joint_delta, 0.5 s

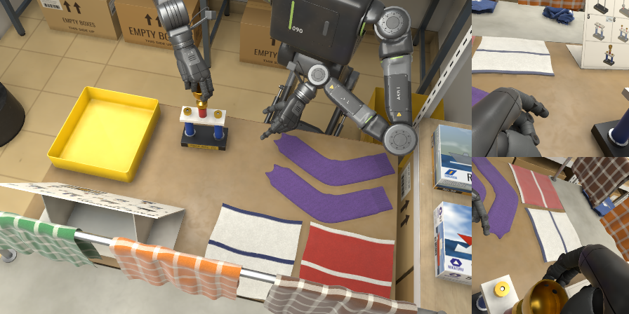R joints 111 61 -96 112 108 -60 -10, 433 -182 255, 1 0 -100, 50 87 0, 43, tips 15 16 125, 24 74 125, 6 73 126, -10 43 56, -22 42 51. L joints 51 32 -89 141 -4 -92 135, 338 -9 97, 29 -65 -70, -92 -40 -1, 62, tips 15 5 125, 15 -99 125, 6 -44 74, -10 -41 66, -22 -39 60. Torso joints 296. Base. Camera 1099 304 1173, -47 -26 -84, -50 87 1

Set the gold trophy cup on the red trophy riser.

R494502498504494507500485t502534491i498483496m500483495r500499501l500500500 L500500500500500500500501t500500500i500500500m500500500r500500500l500500500
